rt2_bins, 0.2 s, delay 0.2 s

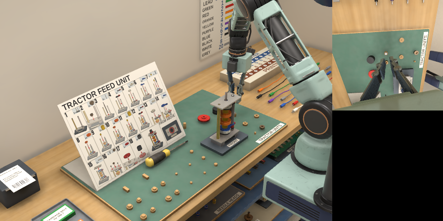R 494 -237 907, -1 1 -100, -98 -21 1, 16. Base. Camera -379 981 1748, 62 -60 -52, -71 -70 -4

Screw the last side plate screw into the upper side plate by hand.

0 129 127 119 128 127 146 225 128 128 128
